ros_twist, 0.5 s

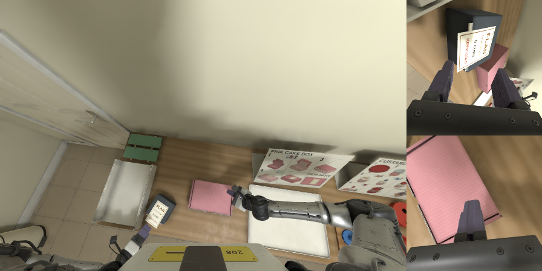R 192 -147 141, 32 56 -77, 87 -49 0, 0. L 15 287 129, 66 -38 -64, 53 -37 77, 60. Base. Head 0 69. Camera 216 0 931, 36 0 -93, 0 -100 0

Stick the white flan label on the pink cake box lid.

right_twist: {linear: {x: 0.000, y: 0.000, z: 0.000}, angular: {x: 0.00, y: 0.00, z: 0.00}}
right_gripper: {position: 0.000}
left_twist: {linear: {x: 0.004, y: 0.009, z: -0.007}, angular: {x: -0.04, y: 0.03, z: 0.04}}
left_gripper: {position: 0.060}
cmd_vel: {linear: {x: 0.000, y: 0.000}, angular: {z: 0.000}}
head: {pan: 0.00, tilt: 0.00}
